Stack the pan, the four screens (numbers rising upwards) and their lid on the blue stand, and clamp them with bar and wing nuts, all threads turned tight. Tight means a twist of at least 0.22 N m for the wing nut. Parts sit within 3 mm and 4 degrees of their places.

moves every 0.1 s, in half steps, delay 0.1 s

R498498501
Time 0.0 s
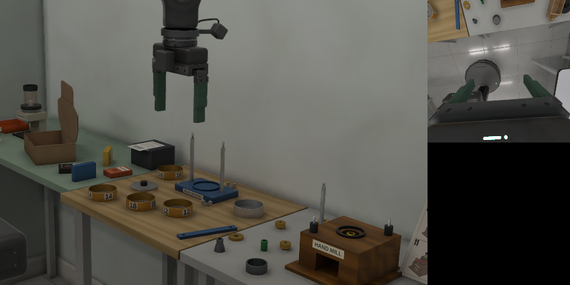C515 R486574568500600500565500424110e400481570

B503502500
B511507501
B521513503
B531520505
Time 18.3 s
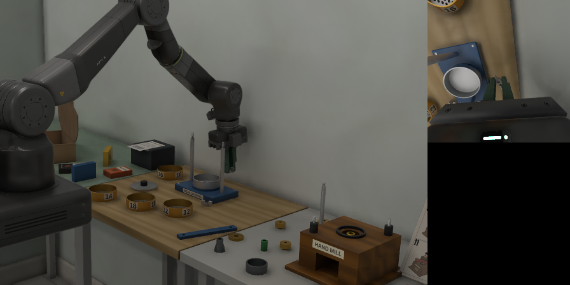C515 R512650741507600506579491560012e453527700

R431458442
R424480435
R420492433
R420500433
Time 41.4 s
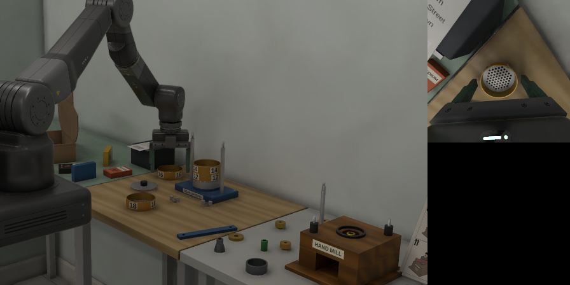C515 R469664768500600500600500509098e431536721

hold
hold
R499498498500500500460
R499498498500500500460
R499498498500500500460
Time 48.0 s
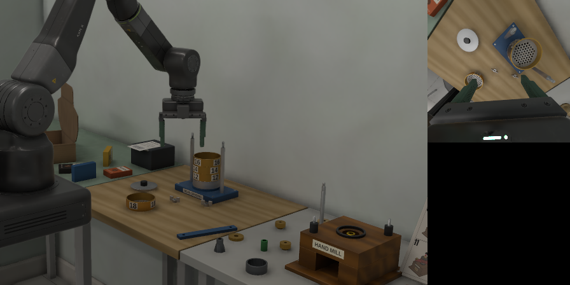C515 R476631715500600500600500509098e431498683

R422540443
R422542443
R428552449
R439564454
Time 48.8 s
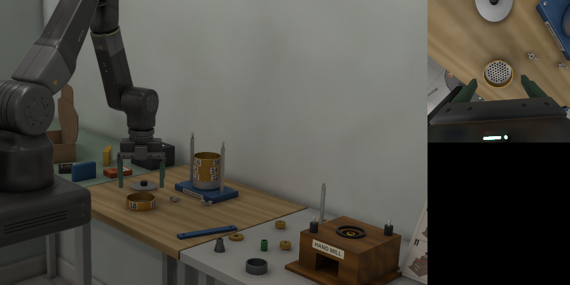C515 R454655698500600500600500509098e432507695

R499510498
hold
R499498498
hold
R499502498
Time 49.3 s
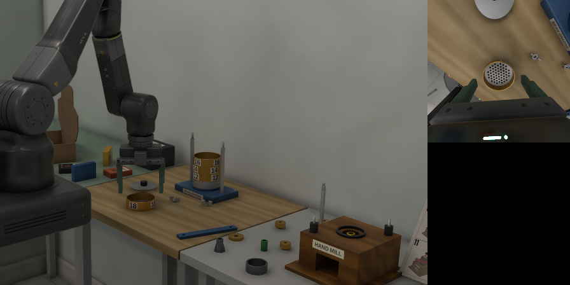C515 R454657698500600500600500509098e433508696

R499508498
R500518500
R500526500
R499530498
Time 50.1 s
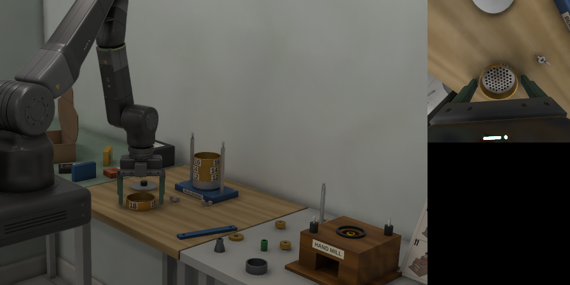C515 R454665698500600500600500509098e437515702

hold
R499498498500500500460
R499498498500500500460
R499500498500500500460
hold
R499498498502500499460
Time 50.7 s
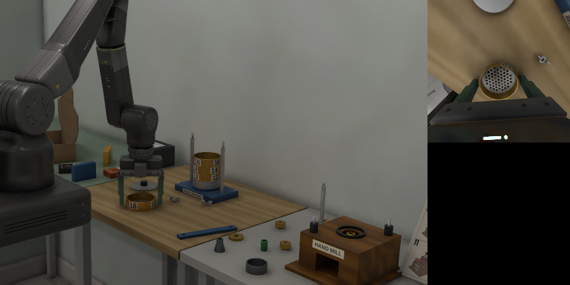C515 R454665698500600499600500509080e437515702

R499498498502500499490
R500498500500500500490
R500498500500500500490
hold
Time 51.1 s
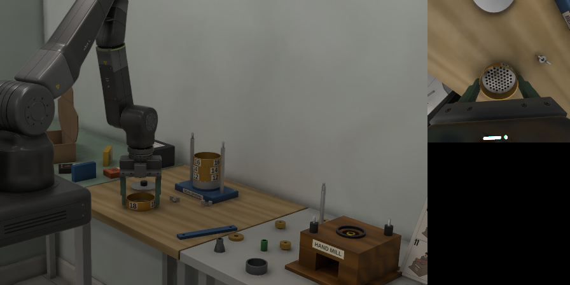C515 R454665698500600500600500509079e436515702

hold
hold
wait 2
R499484498
R499464498
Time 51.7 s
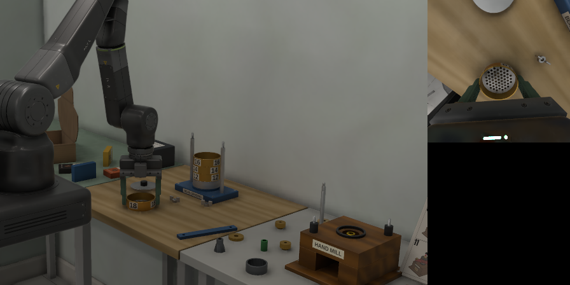C515 R454664698500600500600500509079e436514701

R503436501
R508412505
R518404512
R531408523
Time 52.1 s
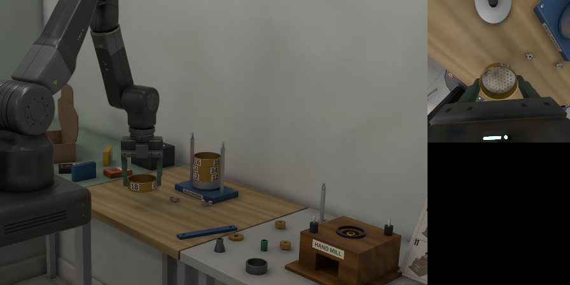C515 R456646700500600500600500509079e428500688

R548422533
R562436543
R572454551
R579470556
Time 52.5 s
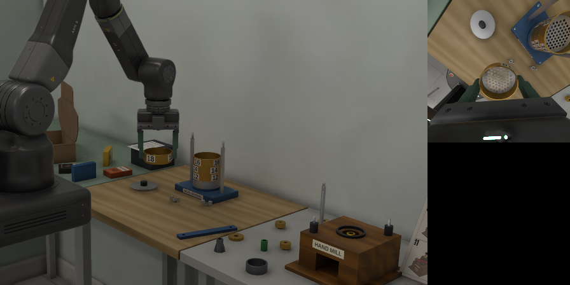C515 R469632709500600500600500509079e428495681

R582484556
R583490558
R581492559
R579496556
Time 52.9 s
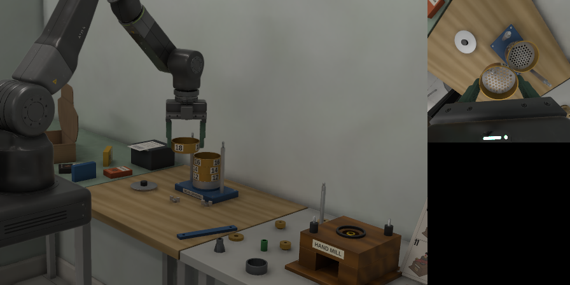C515 R487629723500600500600500509079e436503686

R564508544
R545522533
R523526516
R505520504
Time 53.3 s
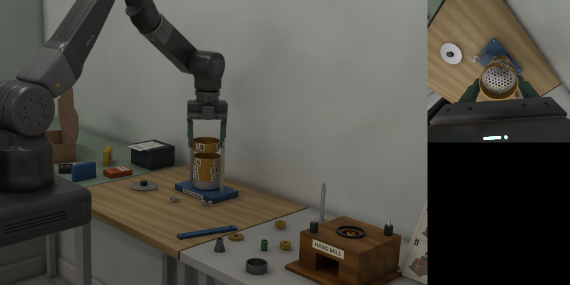C515 R498633731500600500600500509079e443511692

R499508498
R499502498
hold
hold
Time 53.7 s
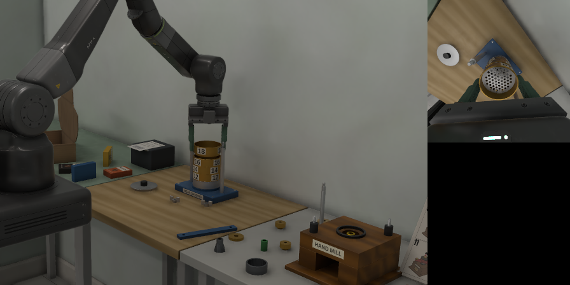C515 R498635731500600500600500509079e443511692

R499504498
R497510499
R497512499
R499510498
R499506498
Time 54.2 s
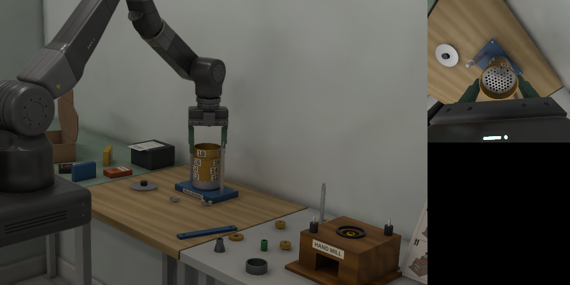C515 R498637731500600500600500509079e444513693

hold
R499500498
hold
R499500498500500500519
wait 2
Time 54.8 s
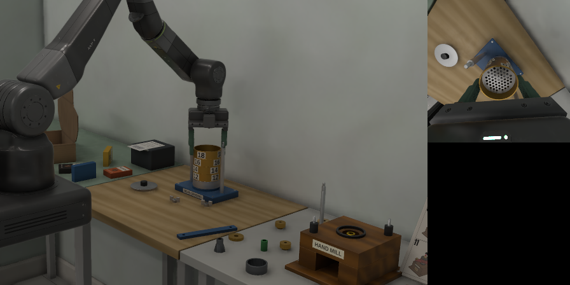C515 R498638731500600500600500509087e444513693

hold
hold
hold
R499484498
R497466499
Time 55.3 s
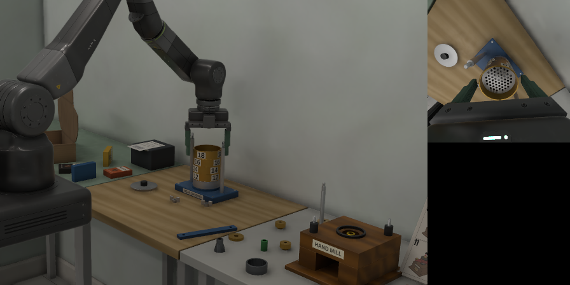C515 R498637731500600500600500509098e444512693

R491440501
R478422503500500500460
R451428508500500500460
R426450515500500500460
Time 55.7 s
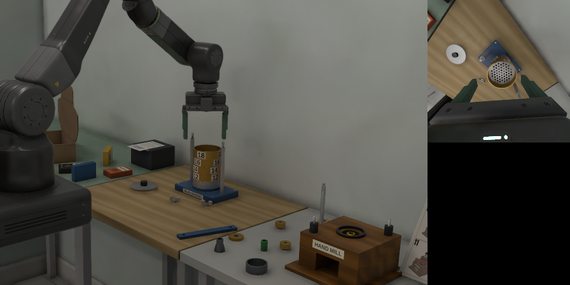C515 R492622731500600500600500509098e436504688

R411474517
R405492519500500500460
R403506520
R405518519
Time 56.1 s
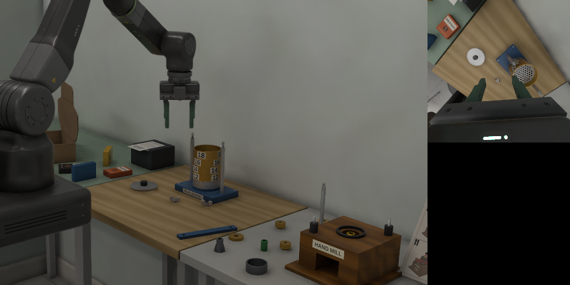C515 R472620736501600500600499509058e424498687

R413536516
R423554514
R440572510
R457582507
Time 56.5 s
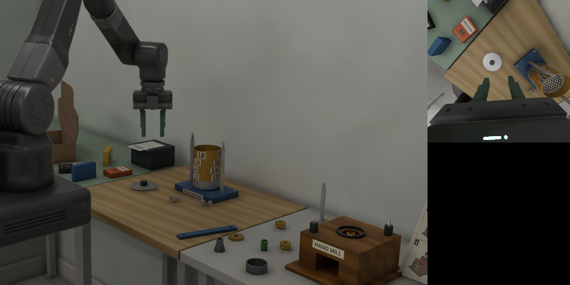C515 R455632739501600500600499509041e418501694

R475590502
R488592500
R494582499
R499566498
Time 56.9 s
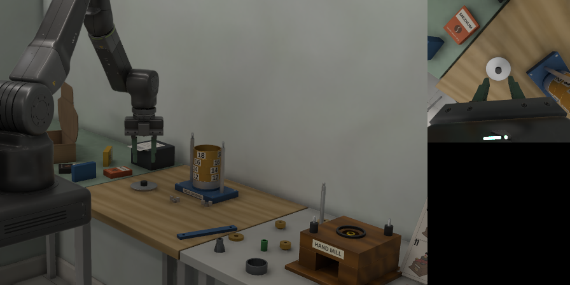C515 R452652740500600500600500509041e421512706

R501544497
R501524497
R499510498
hold
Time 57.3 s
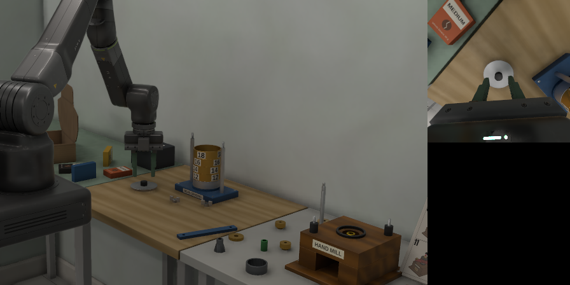C515 R452659740500600500600500509041e422517710

hold
hold
R501512497
R501526497
R499528498
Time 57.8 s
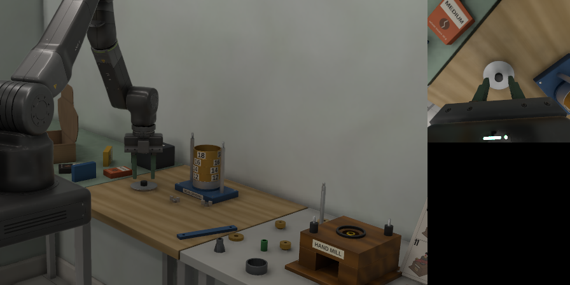C515 R452662740500600500600500509041e423519712

R499522498
R499512498
hold
hold
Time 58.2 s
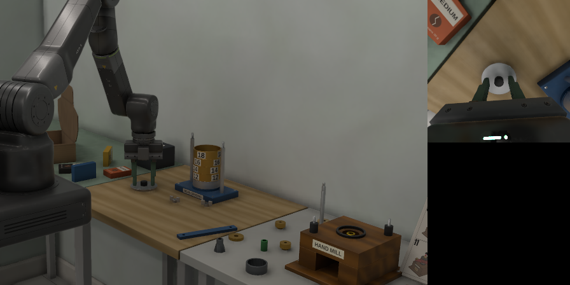C515 R451665740500600500600500509041e424522714

R501498497500500500460
R501498497500500500460
R500498500500500500460
hold
R499498498501500502462
hold
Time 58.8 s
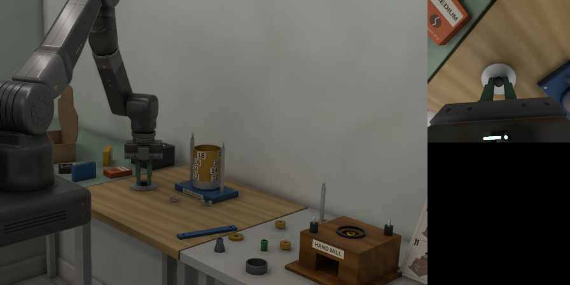C515 R451665740500600500600500509019e424522714

hold
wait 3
R501482497
R501462497
R499434498
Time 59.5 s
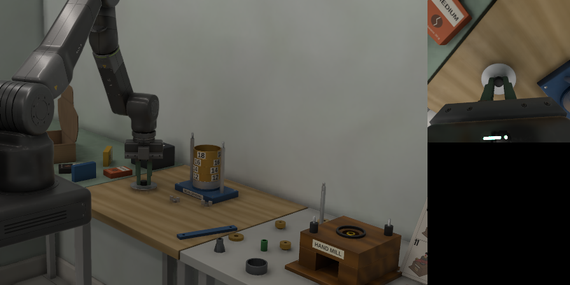C515 R452662740500600500600500509019e423519712

R499410498
R503398498
R511396495
R524400494
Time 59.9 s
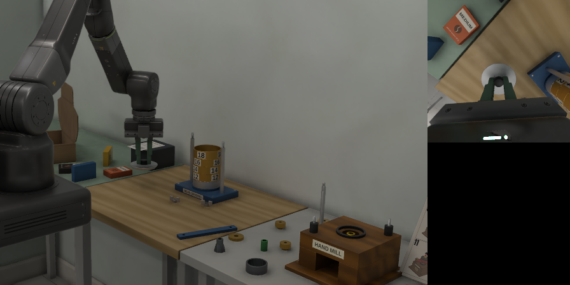C515 R452643740500600500600500509019e419505699

R537406490
R553416487
R569426486
R583442481
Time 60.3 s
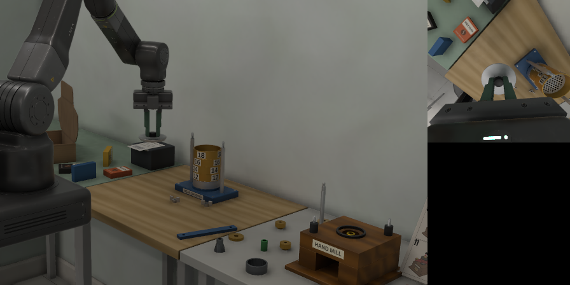C515 R462623738499600500600501509019e421497688

R591456479
R596468478
R597482480
R592510480
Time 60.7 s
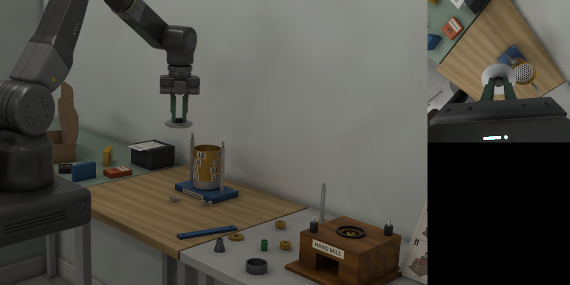C515 R483614734499600500600501509019e430499685

R581536481
R553556487
R524562494
R505548497
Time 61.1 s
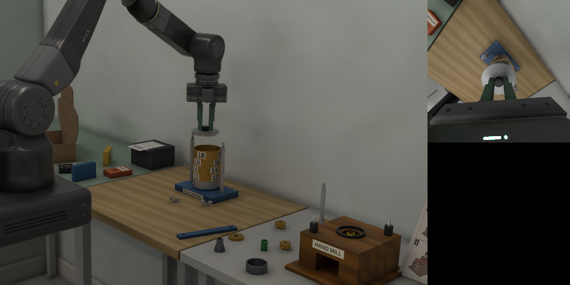C515 R498623731499600500600501509019e441507689

R499528498
R499510498
hold
hold
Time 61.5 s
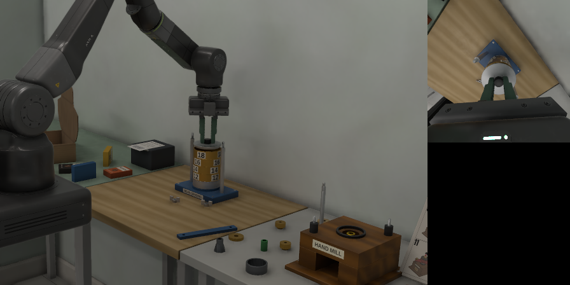C515 R498629731500600500600500509019e442509690

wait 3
R498498501
hold
R497498499
hold
hold
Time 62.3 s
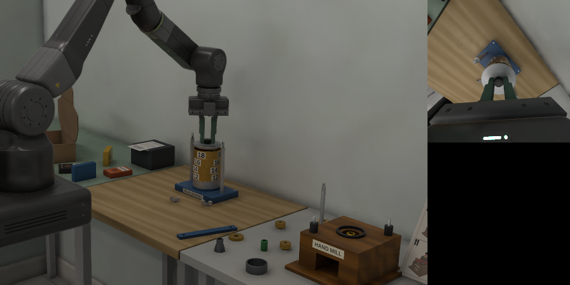C515 R498629731500600500600500509019e442509690

R499504498
R499510498
R499514498
R499512498
hold
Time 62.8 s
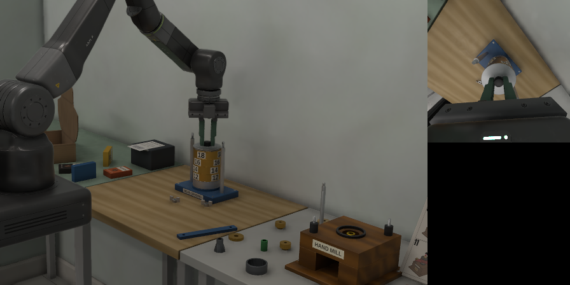C515 R498632731499600500600501509019e443510691

R499500498
hold
hold
R499500498500500500523
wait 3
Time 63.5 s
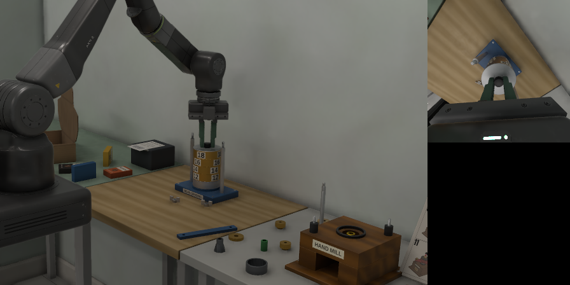C515 R498632731500600500600500509025e443510691

hold
hold
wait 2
R499482498
R495464496
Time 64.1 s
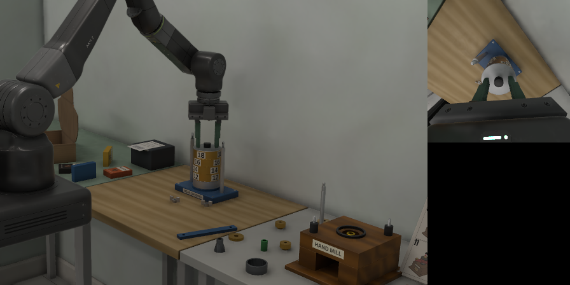C515 R498631731500600500600500509042e442510691

R479452483500510500500
R462454463500520500500
R452484445500528500500
R451522432500536500500
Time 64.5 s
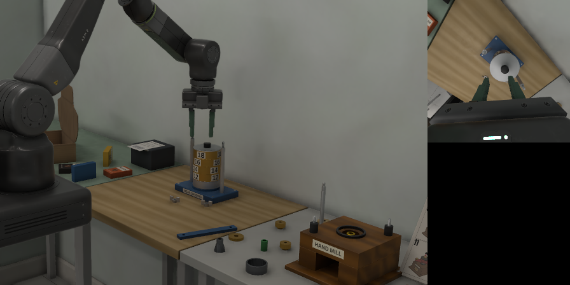C515 R491623724500600500600500496042e436501684

R463540424500538500500
R476540420500538500500
R490538416500538500500
R501538413500538500500
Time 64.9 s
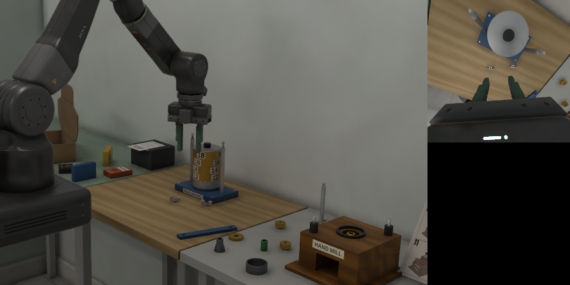C515 R486632706500600500594500466042e437499679

R511538411500538500500
R519540409500538500500
R524540408498536501500
R527538406498536501500
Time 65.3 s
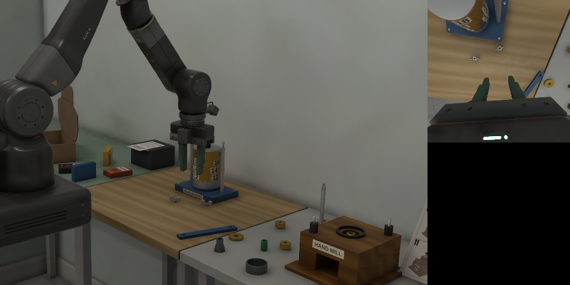C515 R490641686500600500581501441042e447502674

R527538406499538498500
R527538406499538498500
R528538408500538500500
R528538410500536500500
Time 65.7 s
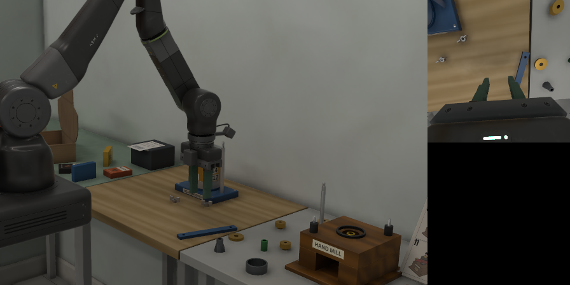C515 R496650666500600501560501420042e459507665

R521544426499530498500
R514548448499520498500
R506538472499510498500
R501524490
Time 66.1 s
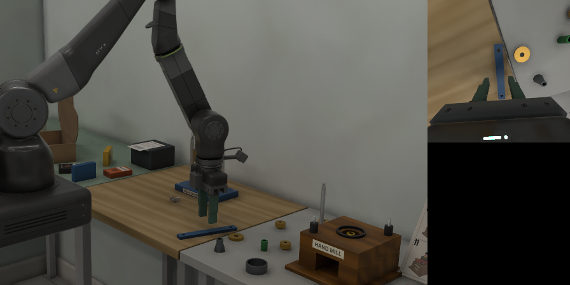C515 R500660653500600500546500411042e469514660

R497512499
R497502502500500500500
hold
hold
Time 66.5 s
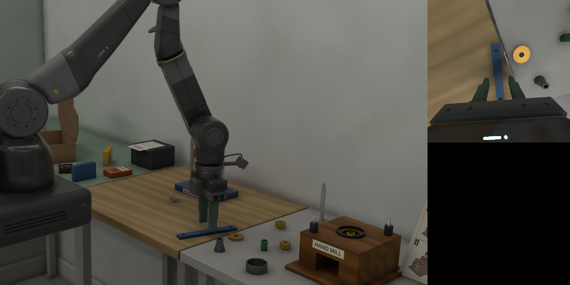C515 R500662653500600500546500411042e470516660

R498510501
R498522501
R498524501
R497518499
R497508499
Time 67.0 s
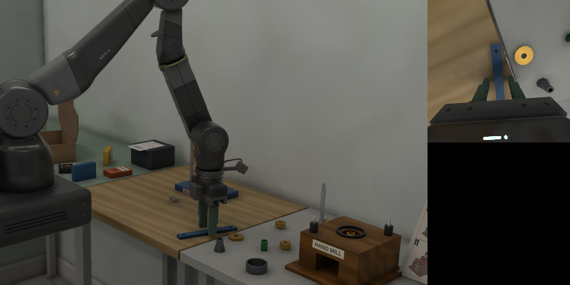C515 R500666654500600500546500411042e473520661

hold
R500498500500500500460
R500498500500500500460
R497498499500500500460
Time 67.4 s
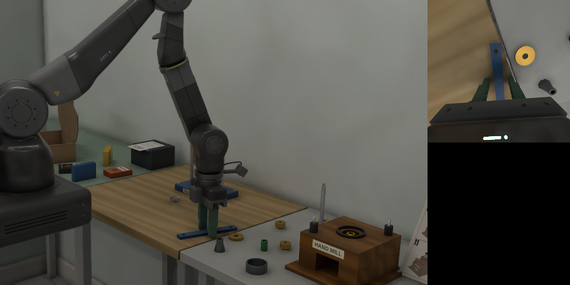C515 R500667654500600500546500411041e473520661

R497498499500500500468
hold
hold
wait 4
R498482501499494498500
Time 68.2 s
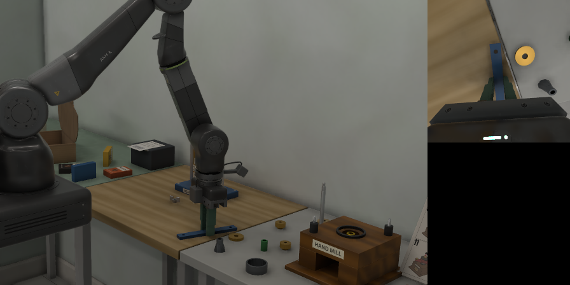C515 R500667653500600500546500411020e473520661

R498462501499484498500
R498432504500468500500
R497408509500456500500
R495400522500448500500
